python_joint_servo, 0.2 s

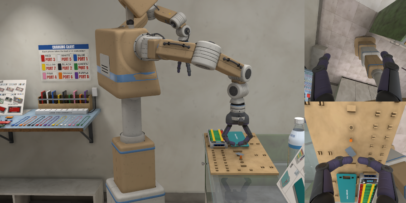R joints 88 74 -111 98 -67 -4 -42, 299 -500 56, -1 0 -100, -91 42 1, 10, tips 0 -14 130, 0 13 130. L joints 131 21 -127 102 -62 32 -103, 396 217 268, 0 0 -100, 0 -100 0, 126, tips 0 75 146, 0 -74 147. Torso joints 744. Base. Camera -525 -1774 580, 33 92 -22, 94 -35 -3
right.servo_j([1.532, 1.296, -1.945, 1.715, -1.170, -0.063, -0.730])
right.gripper.move(0.010)
right.move_thumb(0.000, -0.014, 0.130)
right.move_index(0.000, 0.013, 0.130)
left.servo_j([2.281, 0.369, -2.220, 1.788, -1.082, 0.563, -1.800])
left.gripper.move(0.126)
left.move_thumb(0.000, 0.075, 0.146)
left.move_index(0.000, -0.074, 0.147)
torso.move(0.744)
base.move(0.000, 0.000, 0.000)

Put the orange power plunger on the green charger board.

right.servo_j([1.509, 1.331, -1.951, 1.616, -1.130, -0.039, -0.857])
right.move_thumb(0.000, -0.013, 0.130)
left.servo_j([2.280, 0.369, -2.221, 1.787, -1.082, 0.563, -1.801])
